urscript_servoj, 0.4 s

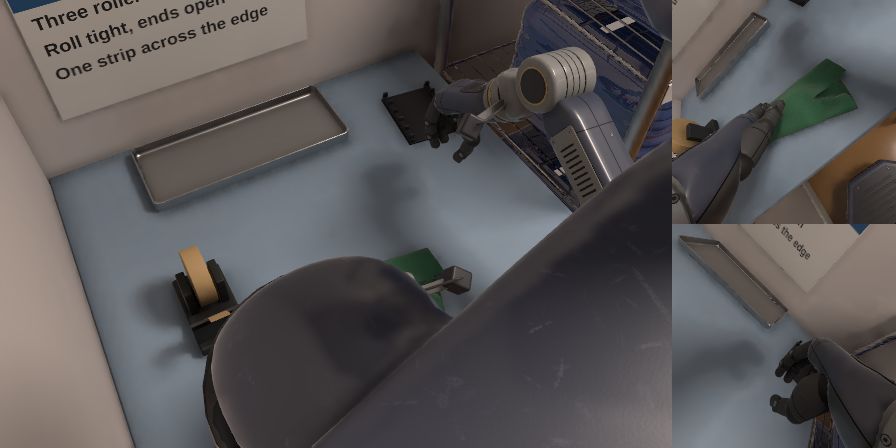R joints -3 13 5 104 8 -76 -13, 513 -176 940, 8 2 -100, 98 20 8, 24, tips 15 27 124, 24 66 125, 6 66 125, -10 40 66, -22 39 59. L joints -4 -15 -26 118 -17 -79 21, 318 71 867, -17 2 -99, -98 11 17, 30, tips 55 -104 75, 27 -143 96, 4 -154 101, -18 -145 97, -40 -123 85. Torso joints 660. Base. Camera -54 265 1643, 57 -25 -78, -44 -90 -3
servoj([-0.0452, 0.2273, 0.0797, 1.8134, 0.1483, -1.3262, -0.2237]) # right
rq_move(192) # right
set_thumb([0.015, 0.027, 0.124]) # right
set_index([0.024, 0.066, 0.125]) # right
set_middle([0.006, 0.066, 0.125]) # right
set_ring([-0.010, 0.040, 0.066]) # right
set_little([-0.022, 0.039, 0.059]) # right
servoj([-0.0698, -0.2556, -0.4585, 2.0614, -0.2895, -1.3822, 0.3697]) # left
rq_move(176) # left
set_thumb([0.055, -0.104, 0.075]) # left
set_index([0.027, -0.143, 0.096]) # left
set_middle([0.004, -0.154, 0.101]) # left
set_ring([-0.018, -0.145, 0.097]) # left
set_little([-0.040, -0.123, 0.085]) # left
set_torso([0.660])
set_base([0.000, 0.000, 0.0000])

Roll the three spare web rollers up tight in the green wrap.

set_ring([-0.010, 0.040, 0.065]) # right
set_little([-0.021, 0.039, 0.059]) # right
servoj([-0.0691, -0.2543, -0.4578, 2.0604, -0.2869, -1.3841, 0.3684]) # left
set_thumb([0.056, -0.104, 0.075]) # left
set_index([0.027, -0.144, 0.096]) # left
set_middle([0.004, -0.153, 0.103]) # left
set_ring([-0.017, -0.145, 0.098]) # left
